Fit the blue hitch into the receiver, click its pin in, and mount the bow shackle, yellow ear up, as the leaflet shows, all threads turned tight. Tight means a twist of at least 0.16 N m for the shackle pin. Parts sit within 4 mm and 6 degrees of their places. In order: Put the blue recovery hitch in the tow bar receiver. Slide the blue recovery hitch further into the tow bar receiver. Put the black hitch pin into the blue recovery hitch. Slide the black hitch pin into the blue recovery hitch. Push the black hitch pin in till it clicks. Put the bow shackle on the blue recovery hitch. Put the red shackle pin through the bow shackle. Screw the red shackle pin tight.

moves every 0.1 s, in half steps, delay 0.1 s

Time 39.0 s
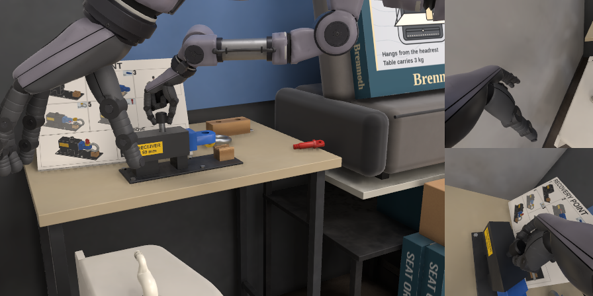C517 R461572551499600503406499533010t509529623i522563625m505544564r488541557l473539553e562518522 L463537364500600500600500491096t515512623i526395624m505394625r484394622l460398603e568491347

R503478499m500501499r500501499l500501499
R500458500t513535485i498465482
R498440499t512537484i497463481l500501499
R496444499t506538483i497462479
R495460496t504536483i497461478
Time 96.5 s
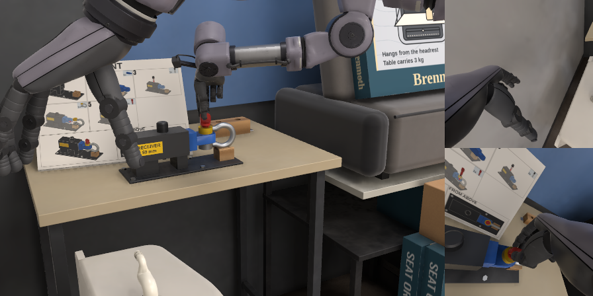C517 R487569563499600500498500600009t515534624i521556626m505560627r488541557l473539553e568519518 L463536364500600500600500491096t515512623i526395624m505394625r484394622l460398603e568491347

R501488498501428498500t500499500i500503500m500501499
R503500497500402500500t500495500i501507500m500506499r500499503l500499502
R503500499500398500500r500499505l500499504
R502498501499398502500t500497500r500499506l500499505
R503498499499396502500i500502500m500501500r500500505
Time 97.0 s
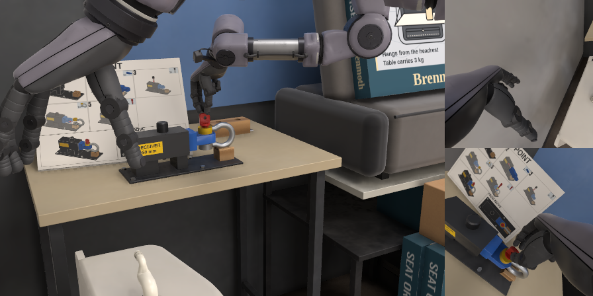C517 R487567562501600500431501573018t515530624i522562625m505564625r489540561l473538556e585520527 L463536364500600500600500491096t515512623i526395624m505394625r484394622l460398603e568491347

R504498499499394502500i500501500r500500504l500500503
R502498501497394501500
R502498501497396501500
R502498501497398501500
R502498501498396499500
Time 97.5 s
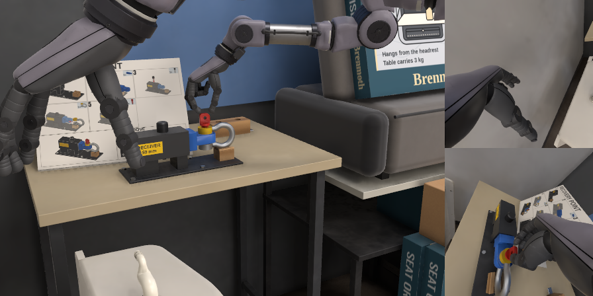C517 R488567562500600501401501484019t515530624i522564625m505564625r489540566l473538559e590513554 L463536364500600500600500491096t515512623i526395624m505394625r484394622l460398603e568491347

R501498503496394499500
R501498503496396499500
R501498504496396499500t500501500
R501498504496396499500
R499496504498396499500t500508498i500497499m500497499r500500499l500500499
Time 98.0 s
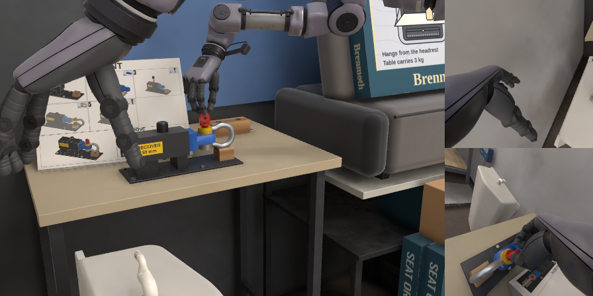C517 R489567563500600501459501409019t515530624i522564625m505564625r489540566l473538559e570508565 L463536364500600500600500491096t515512623i526395624m505394625r484394622l460398603e568491347

R500496500498426499500t500502500i500498500m500498500r500500501l500499500
R499498497499468497500t500504499r500499500
R502500501t500497501i500502501m500501501r500500501
Rt501500500i500499500m500499500
Rt500497501i500500501m500500501
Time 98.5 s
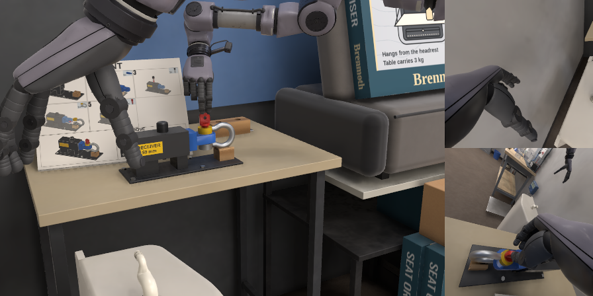C517 R489567563500600500501500400013t515534624i522562625m505562625r489540566l473537559e560508561 L463536364500600500600500491096t515512623i526395624m505394625r484394622l460398603e568491347

R500512500t500502500i500496500m500496500
R500528500500502500500t499504500i499495500m500495500
R500526500500532500500
R501512498500572500500t501508498i500496498m500497498r500500499l500501499
R503504497500598500500t502508497i500497498m500497497r500500497l500501498
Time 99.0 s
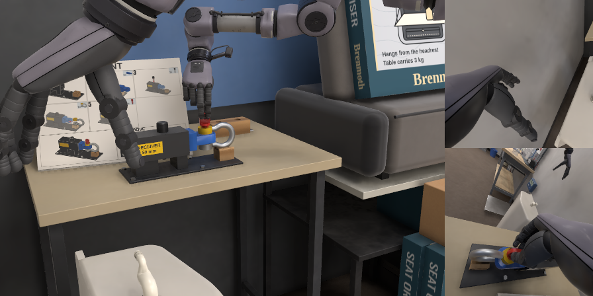C517 R488571563501600500484500401009t514534625i521557626m505559626r489540567l473537559e566509562 L463536364500600500600500491096t515512623i526395624m505394625r484394622l460398603e568491347

R501502496499604502500t502511497i500495498m500493497
R499502496499604502500t502510497r500500497l500500497
R499500496499606502500t502511497i500495499m500492498r500500497
R499500496499606502500t502512496i500494498
R499500497501604503500t502513496m500492497r500501498l500501498
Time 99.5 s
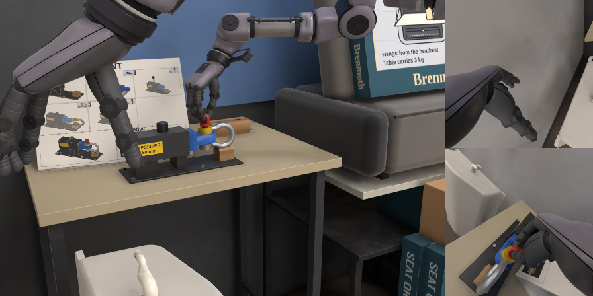C517 R488571562501600500409501458005t515537624i521555624m505558625r489540562l473538556e588513555 L463536364500600500600500491096t515512623i526395624m505394625r484394622l460398603e568491347

R499500497502604501500t502514495i499493498m500492496r500501498
R499500497502604501500t502515495m500491496r500501498
R498502499502604501500t502516494i499492497r500501498l500501498
R496502499502606501500t503517494m500491496r500501498
R498500499503606499500t502515494r500501498l500501498
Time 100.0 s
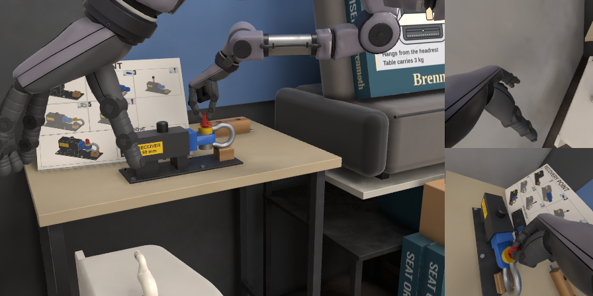C517 R488571562500600499409501542005t515537624i521555625m505558625r488541559l473539554e589519534 L463536364500600500600500491096t515512623i526395624m505394625r484394622l460398603e568491347

R498500499503604499500t502513496i500494498m500493497r500501498
R497500501503606499500t501506498i500497499m500497499r500500499
R497500501503604499500t499500500i500500501m500501500r500499501l500500501
R500488500503574499500t500499500i500501500
R500472500
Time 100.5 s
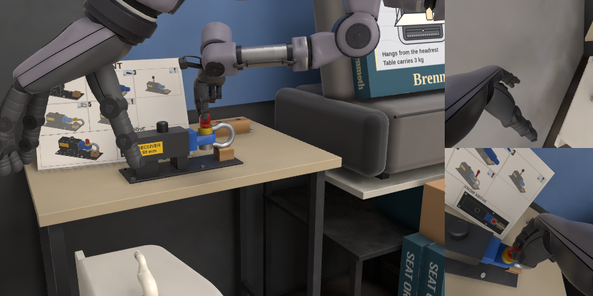C517 R487571563500600499485501599006t515536624i521556625m505559626r488542557l472540552e571519519 L463536364500600500600500491096t515512623i526395624m505394625r484394622l460398603e568491347

R502474501500478500500t501499500i500501499m500499499
R501488498500428500500t500498500i500502500m500501499
R505500497500404500500t500495500i501507500m500504500r500499503l500499502
R503500499500396500500m500504500r500499505l500499504
R503498499499394502500r500499506l500499504
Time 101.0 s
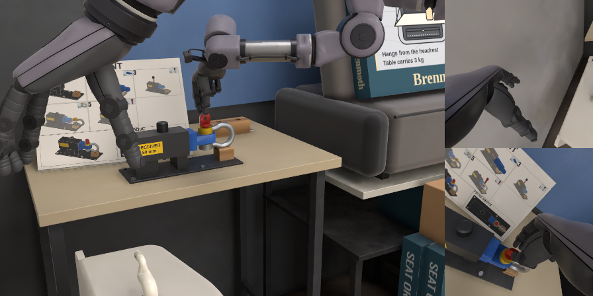C517 R487567562501600500456501590012t515533624i521558625m505561625r488541559l472540553e578520521 L463536364500600500600500491096t515512623i526395624m505394625r484394622l460398603e568491347

R503498499499394502500l500499504
R504500499499394502500r500500503
R502498501499394502500i500501500l500499502
R502498501497396501500
R502498501497394501500
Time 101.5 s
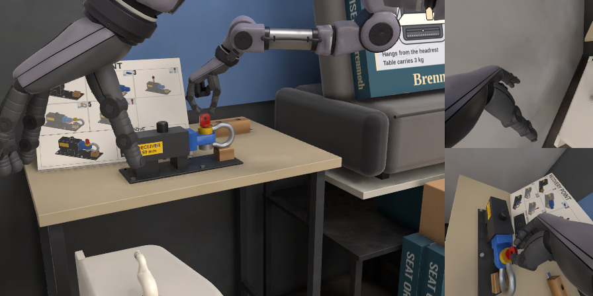C517 R488568562501600501401501513018t515530624i522563625m505564625r489540566l473538559e591517542 L463536364500600500600500491096t515512623i526395624m505394625r484394622l460398603e568491347

R503498503497394501500
R503498503496396499500
R501498503496396499500
R499496504498396499500i500502500
R501498503498396499500t500503500i500498500m500496500
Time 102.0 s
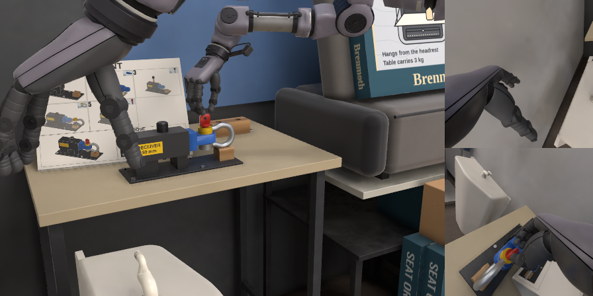C517 R489568562500600501442501419019t515530624i522564625m505564625r489540566l473538559e576508565 L463536364500600500600500491096t515512623i526395624m505394625r484394622l460398603e568491347

R501498503496396499500t500504500m500495500
R499510502497426497500
R498526499499470497500t500504500i500497500m500496500
R501526498501524498500t500503500m500497500
R503512499503572499500t501499500i500497501m500499500
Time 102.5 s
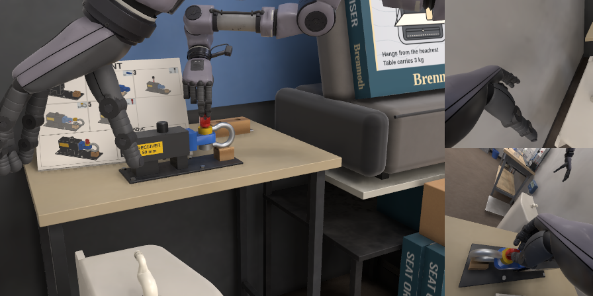C517 R489570563500600499500499400012t514533624i522562625m505560625r489540566l473538559e559508560 L463536364500600500600500491096t515512623i526395624m505394625r484394622l460398603e568491347

R503504499500598500500t501499500i500497501
R501500498500604500500i500496500m500500499
R499500497500606500500t502513496i500497498m500493497r500500499l500500499
R499500497499606502500t503527490i499491495m500486494r500500497l500500498
R499500497499604502500t504535484i499488494m500482491l500500497
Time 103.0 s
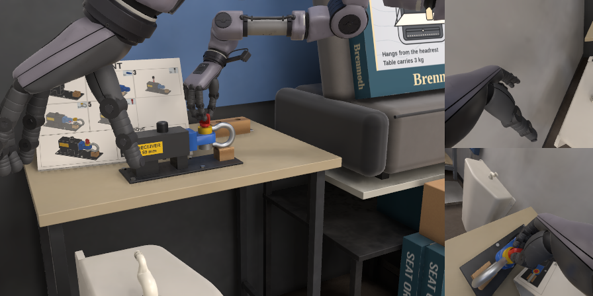C517 R489572562502600501426502433011t514532624i521557625m505560626r489540566l473538559e581510562 L463536364500600500600500491096t515512623i526395624m505394625r484394622l460398603e568491347

R497498497501606503500t503529487r500500497
R497498497501608503500t503526488i499488495m500484492r500500497l500500498
R496498499501606503500t503525488m500485492l500500498
R496498501502604501500t503523490i499489496m500486493r500500497l500500498
R496498499503606499500t502521491i499490496m500487494r500501497l500500498
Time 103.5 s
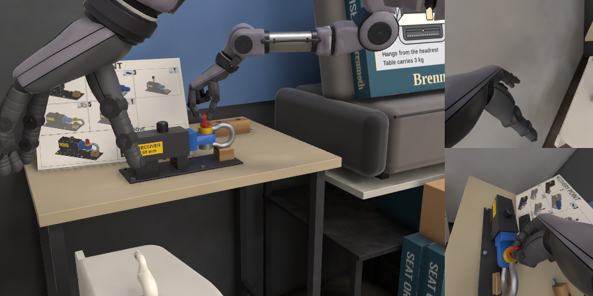C517 R488572562500600499406501533004t515539623i521556624m505558625r489540561l473538555e589519534 L463536364500600500600500491096t515512623i526395624m505394625r484394622l460398603e568491347

R498498499503606499500t502519492i499491496l500501498
R497498501504606501500t501517493i499492497m500489495r500500498
R497500503504608499500t501508498i500497499m500495498r500499500l500500499
R497500503503602499500t500501500i500500501m500500499r500499501l500499501
R499486502503576499500t500500499i500501500m500501500
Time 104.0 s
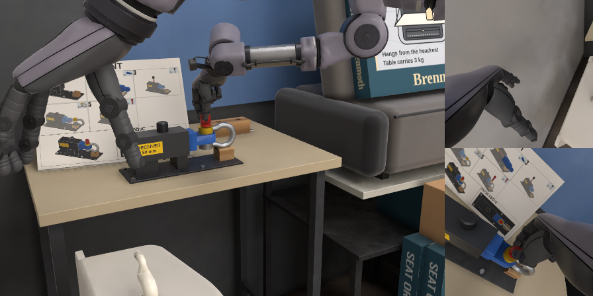C517 R487572563500600499475501597005t515537624i521557624m505558625r488541558l473538553e571519519 L463536364500600500600500491096t515512623i526395624m505394625r484394622l460398603e568491347

R502472501t500500499i500501500
R502474501500476500500t500500499i500501499m500500499
R501488498498428499500t500499500i500502500m500501499
R503500497500404500500t500494501i500505501m500504500r500500503l500500502
R503500499500398500500i500505501r500500505l500500504
